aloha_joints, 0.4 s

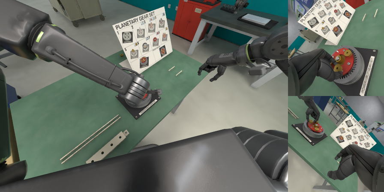R joints 125 106 -102 133 101 -74 -5, 352 -341 182, 1 0 -100, 82 58 1, 25, tips 12 13 105, 12 66 106, 5 36 62, -9 33 55, -18 33 50. L joints 123 4 -117 128 69 -71 128, 379 -38 93, 0 0 -100, -100 0 0, 10, tips 13 -24 104, 12 -57 105, 5 -38 53, -8 -36 47, -18 -35 43. Torso joints 645. Base. Head -13 57. Camera 121 -17 482, 53 -12 -84, -22 -98 0
[2.154, 0.071, -2.050, 2.232, 1.211, -1.237, 2.237, 0.13, 0.013, -0.024, 0.104, 0.012, -0.057, 0.105, 0.005, -0.038, 0.053, -0.008, -0.036, 0.047, -0.018, -0.035, 0.043, 2.176, 1.844, -1.789, 2.317, 1.767, -1.296, -0.095, 0.31, 0.012, 0.013, 0.105, 0.012, 0.066, 0.106, 0.005, 0.036, 0.062, -0.009, 0.033, 0.055, -0.018, 0.033, 0.050, 0.645, 0.000, 0.000, 0.000, -0.218, 0.993]

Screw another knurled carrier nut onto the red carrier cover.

[2.133, 0.060, -2.065, 2.230, 1.185, -1.239, 2.255, 0.00, 0.014, -0.038, 0.100, 0.015, -0.042, 0.101, 0.005, -0.038, 0.053, -0.008, -0.036, 0.047, -0.018, -0.035, 0.043, 2.176, 1.844, -1.789, 2.317, 1.766, -1.296, -0.095, 0.31, 0.013, 0.013, 0.105, 0.012, 0.066, 0.106, 0.005, 0.037, 0.062, -0.009, 0.033, 0.055, -0.018, 0.033, 0.050, 0.645, 0.000, 0.000, 0.000, -0.215, 0.992]
